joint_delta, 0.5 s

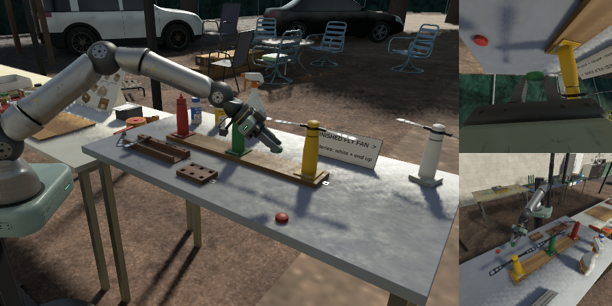R joints -33 52 -45 73 32 19 5, 829 47 155, 74 -20 -64, 26 97 0, 34. Torso joints 500. Base. Camera 684 -920 566, 1 91 -41, 100 -1 0

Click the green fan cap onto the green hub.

R339486379508455586626494 B500500500
